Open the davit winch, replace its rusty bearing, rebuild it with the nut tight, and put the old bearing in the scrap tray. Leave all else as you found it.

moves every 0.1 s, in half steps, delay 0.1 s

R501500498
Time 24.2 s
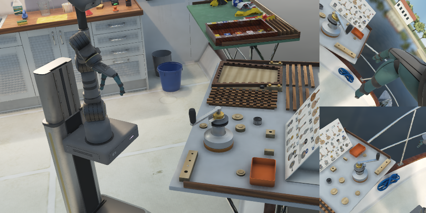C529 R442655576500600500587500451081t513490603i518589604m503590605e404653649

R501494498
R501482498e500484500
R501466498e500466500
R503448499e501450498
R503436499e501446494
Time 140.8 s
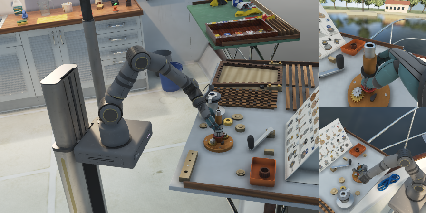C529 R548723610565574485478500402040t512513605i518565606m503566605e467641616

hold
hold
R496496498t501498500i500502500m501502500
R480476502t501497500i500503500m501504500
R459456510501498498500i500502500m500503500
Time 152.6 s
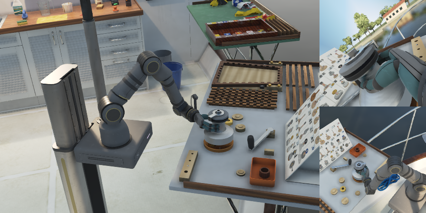C529 R547723610596512476476499403050t510507604i516569605m502570605e477652626

R496522498
hold
hold
hold
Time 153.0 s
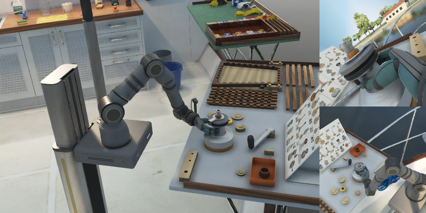C529 R547727610596512476476499403050t512507604i516569605m502570605e479655627

R499500497t504533493i501479497m501489498
Rt501512500i501493500m500496500
Rt500499500i500501500m500501500
Rt500499500i499501500m500501500
Rt500499500i499502500m500502500
Rt500499500i499502500m500502500
Rt500495499i500506500m500506500
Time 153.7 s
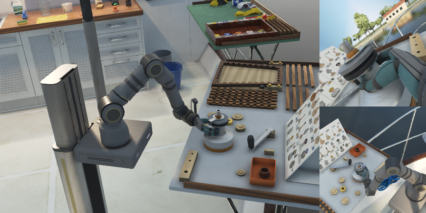C529 R547727610596512476476499403055t512504605i516572605m502572605e479655627

Rt500492499i501509500m501509500
Rt501495500i502506500m501506500
Rt501499500i502502500m501502500
R496500500
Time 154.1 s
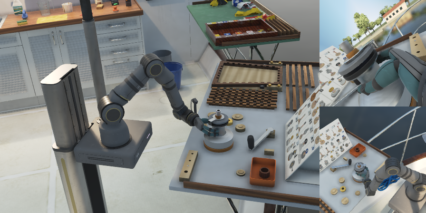C529 R547727610596512476476499403069t512498604i517579605m503580605e479655627

R472496505
R444492515t500499500i500502500m501501500
R412486528
R397482543t500501500i500499500m500499500
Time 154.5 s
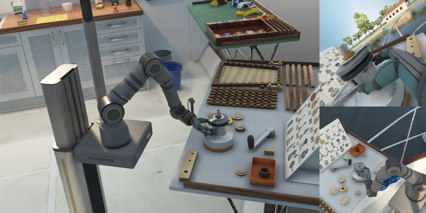C529 R542727611596512477477500403068t513499604i518580605m503580605e478654628

R411480571
R436480592499502497500t500504500i500497500m500498500
R468482600t500506501
R488486588502502496500t500512501i500493501m500496500
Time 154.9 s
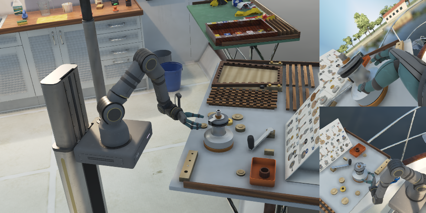C529 R528724623597512477476499403065t513501604i518578605m503578605e473650632

R497492558501500498500t500501500i500499500m500498500
R501496529t500497500
hold
Ri500501500
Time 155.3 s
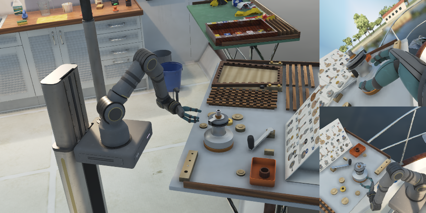C529 R527723633597511476476500403060t513504605i518576605m503576605e472652636

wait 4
R501500498
R503500499
hold
hold
hold
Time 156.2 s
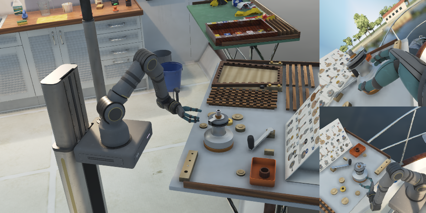C529 R528723633597511476476500403062t513502605i518577605m503576605e473652636

hold
R504502500501498503500
R519508506504494506500
R541518516507486514500
R564526528509476524500
R588532544510462533500
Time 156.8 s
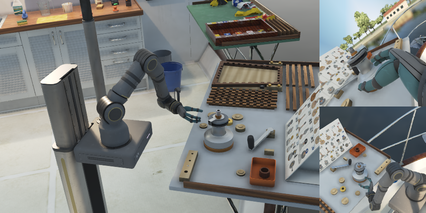C529 R530724634597514479479501402062t513502605i518577605m503576605e473652636

R607534561507448540500e503494482
R622530581503432545500e504492480
R628520596494418545500
R626508606483404545500
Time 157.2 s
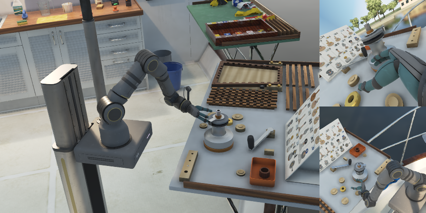C529 R546730644594534504503503400062t513502605i518577605m503576605e474652633

R617494609469392541500
R599484603456384536500
R577476590444378528500e507494459
R555474565435374520500e507494457
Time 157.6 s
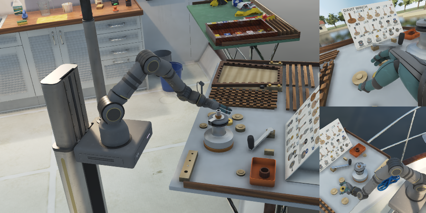C529 R565732663569558544555497417062t513502605i518577606m503576605e476651629

R533474536426376514500e507494457
R514478504422380510500
R498484473419388507500
R490490448421398505500
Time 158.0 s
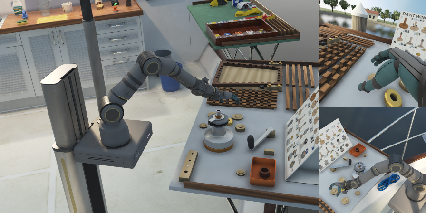C529 R571729672528582550595483475062t513502605i518577606m503576605e477650623

R486494431428410506500e503498468
R485494424436424507500
R485494428447438508500
R487494438460454507500
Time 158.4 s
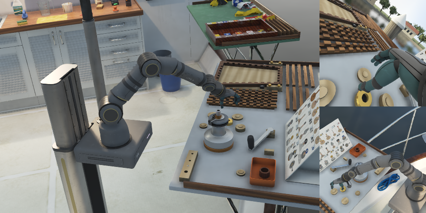C529 R568728662505598519593488535062t513502605i518577606m503576605e477649617

R489496454474470504500
R494496473486484503500
hold
R500498496
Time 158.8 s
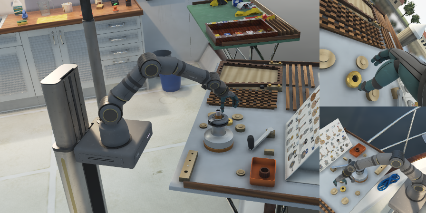C529 R566728653501600501583499555062t513502605i518577606m503576605e477649615

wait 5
R498498499
hold
hold
hold
R499530497t500499500
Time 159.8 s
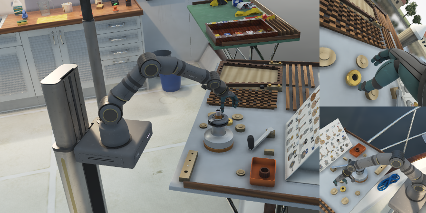C529 R566728653500600500583500556062t513502605i518577606m503576605e477649615

R498560499t500503500i500498500m500498500
R498580499t500501500i500499500m500499500
R498578499t500502500i500499500
R499570497t500506500i500496500m500497500
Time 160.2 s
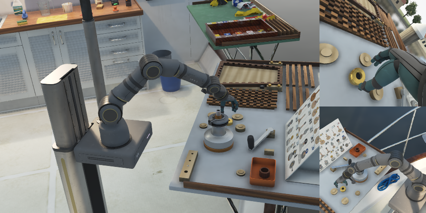C529 R566735653500600500583500556059t513503605i518576605m503575605e479652615

R499560497t500501500i500499500m500499500
R501542498t500504500i500497500m500498500
Rt500498500i500501500m500501500
hold
